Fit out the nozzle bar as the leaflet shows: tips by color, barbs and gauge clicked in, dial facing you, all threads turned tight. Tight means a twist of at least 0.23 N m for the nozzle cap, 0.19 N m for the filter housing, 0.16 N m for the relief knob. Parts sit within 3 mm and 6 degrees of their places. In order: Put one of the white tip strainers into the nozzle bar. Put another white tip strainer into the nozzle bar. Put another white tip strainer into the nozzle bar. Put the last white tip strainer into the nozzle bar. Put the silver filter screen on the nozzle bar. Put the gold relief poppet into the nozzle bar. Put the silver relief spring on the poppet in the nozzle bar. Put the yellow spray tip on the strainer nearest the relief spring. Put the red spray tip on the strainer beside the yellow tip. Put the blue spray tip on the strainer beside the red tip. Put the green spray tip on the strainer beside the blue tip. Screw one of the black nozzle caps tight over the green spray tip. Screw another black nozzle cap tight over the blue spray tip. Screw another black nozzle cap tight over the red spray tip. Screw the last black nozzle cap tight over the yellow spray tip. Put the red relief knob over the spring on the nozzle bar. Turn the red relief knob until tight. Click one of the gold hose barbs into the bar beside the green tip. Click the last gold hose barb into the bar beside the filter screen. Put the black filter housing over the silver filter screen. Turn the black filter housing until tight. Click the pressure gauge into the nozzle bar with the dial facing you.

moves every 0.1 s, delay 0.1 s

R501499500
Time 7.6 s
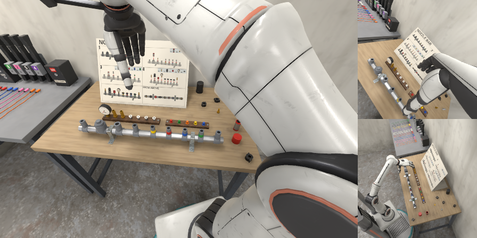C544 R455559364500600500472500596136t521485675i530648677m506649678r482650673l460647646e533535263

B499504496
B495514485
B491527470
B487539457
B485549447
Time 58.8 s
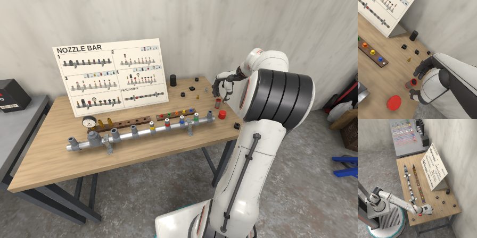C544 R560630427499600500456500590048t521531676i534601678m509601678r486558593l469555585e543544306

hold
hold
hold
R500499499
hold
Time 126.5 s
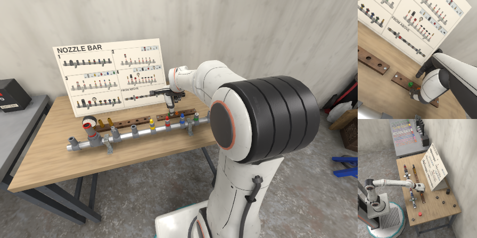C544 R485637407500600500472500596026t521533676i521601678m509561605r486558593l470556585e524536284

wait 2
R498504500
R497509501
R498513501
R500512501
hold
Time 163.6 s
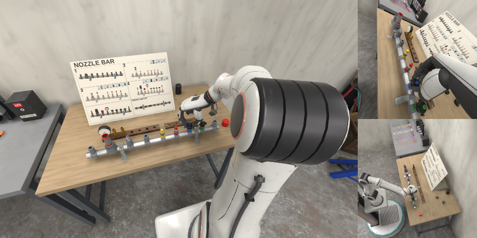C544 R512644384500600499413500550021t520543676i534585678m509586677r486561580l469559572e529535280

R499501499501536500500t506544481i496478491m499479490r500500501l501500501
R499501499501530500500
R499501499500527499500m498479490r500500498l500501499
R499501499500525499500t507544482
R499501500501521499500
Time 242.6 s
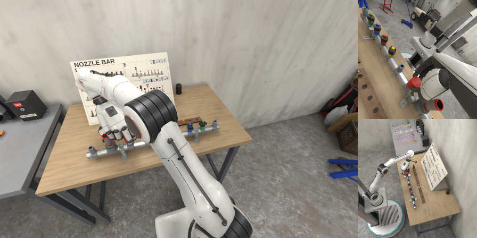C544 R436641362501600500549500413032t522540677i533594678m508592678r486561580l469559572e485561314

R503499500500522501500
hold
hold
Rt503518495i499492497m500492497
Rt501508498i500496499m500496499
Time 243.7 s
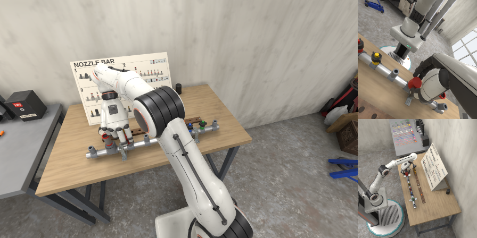C544 R436641362500600500543500410040t522536677i533598678m508596678r486561580l469559572e486561315

R500499499501455500500t500498500m501503500r500498504l500498504
R500499499500452500500r500497509l501498508
R501499499500448499500m501500500r500499506l501499506
R501498499501448499500r500500505l500500504
R501498499501450499500r500500503l500500502
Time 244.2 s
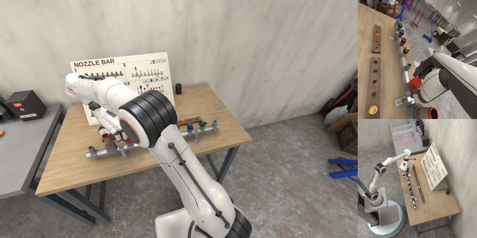C544 R436641362499600500598501479044t522534677i534599678m509599678r486558589l469556581e484555303

R500498499501449499500r500500503l500500502
R500498498501450499500r500500503
R501498498501450500500r500499502l501500502
R501498499501449500500l501499501
R501498498501449500500
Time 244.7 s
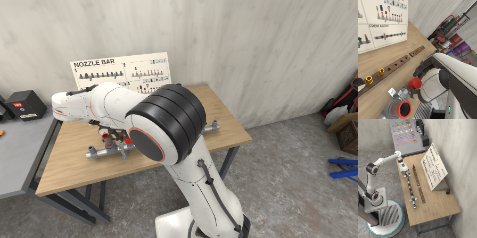C544 R436641362500600499566500575044t522534677i534599678m509599678r486557593l470556584e498541286

R501498498500450500500
R501498498500450501500
R502498499501454502500
R502498499501460502500
R502499499500465501500
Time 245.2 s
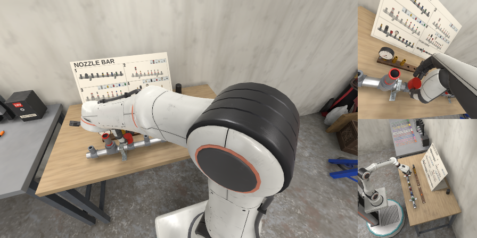C544 R436641362501600499486501599044t522534677i534599678m509599678r486557593l470555584e519535275

R502499500501477501500
R501498500501491502500
hold
hold
Rt500503500i500498500m500497500
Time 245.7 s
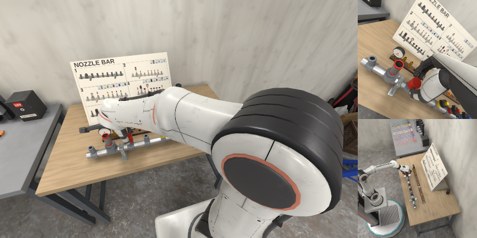C544 R436641362500600500472500596044t522534677i534599678m509599678r486557593l470555584e523535272

Rt500506500i500495500m500494500
Ri500495500m500494500
Rt499500500i500495500m500494500
Ri500495500m500499500
Rt500505499i500498500m500497499
Rt501518496i499494498m499493497r500501498l500501498
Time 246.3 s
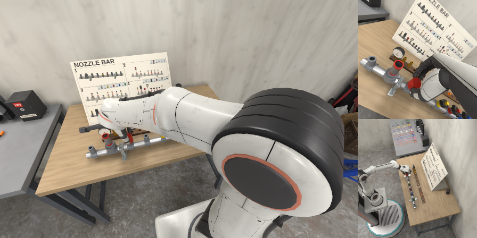C544 R436641362500600500472500596036t521536677i534592679m509593679r486557593l470555584e523535272

Rt502525494i499491497m499489496r500500496l501500496
R501499500500501500500r500500496l501501496
R501499500500513500500i499490497m500489496r500500496l501501496
R501499501500529500500r500500496l501501496
R501499501500539500500t502525493i498489497m500488496r500501496
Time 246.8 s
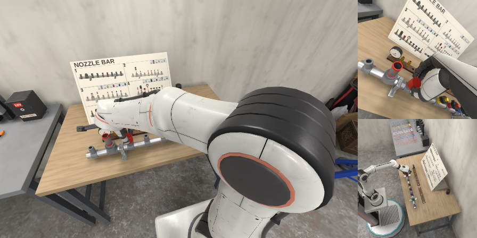C544 R436641362500600500493500600032t522538677i534592678m509592678r486557587l470557578e520535274

R501500501500545499500t503529491i497488496m499486494r499501496l500501497
R501500501500547499500t503532490i497486496m499485494r499501496l500501497
R501500501500549499500r499501496l500501497
R502500500500549499500t506531490i498487496r500501497l500501497
R502500500499535499500r500502498
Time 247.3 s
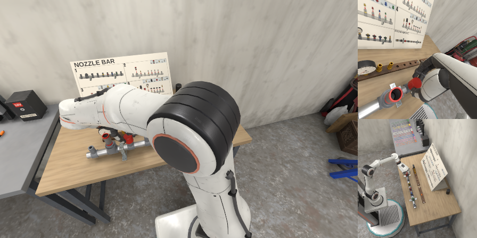C544 R436641362499600501572500569031t514539676i534590678m509593678r486558581l469558573e500541286

R502500499499515499500t513531490r500502498l500501499
hold
Rt517532491r499502499
Rt515527493i497490497m499486495
Rt506511498i499495499m500494498r500500499
Rt499500500i500499500m500501500r501499500
Rt499499500i500501500
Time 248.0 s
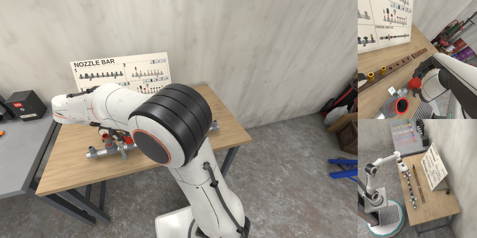C544 R436641362500600500580500560032t514538676i535591678m509593678r486561579l469559572e496543288

R501500500500500500500t500499500i500501500m500502500
Rt500498500i500502500m500502500
R501499500500499500500t501496500i500504500m500505500r499500501
Rt505496500i499505500r500497504l500500504
Rt507498500r500498509l501497507
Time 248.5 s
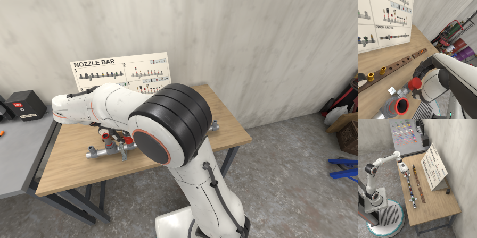C544 R436641362500600500580500560041t513534676i535595678m509598678r486560580l469559573e496543288

R502493499t506500500m500500499r500499506l502495506
R501485499t504501500i500501500r500499504l501498506
R501476501500498500500r499500503l500499505
R501469504500494500500
R501463508500487500500r500500503l500500503
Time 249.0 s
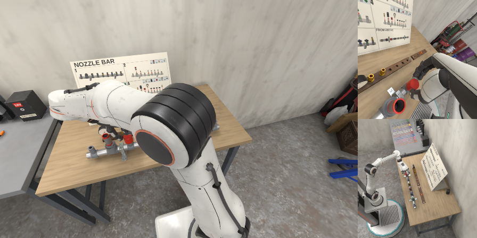C544 R436632363500600500577500564044t521534676i534598678m509599677r486557590l469555583e499541286

R500460511500482500500r500500503
R500469510500484500500r500500503
R501479507500489500500
R501490503501494500500
hold
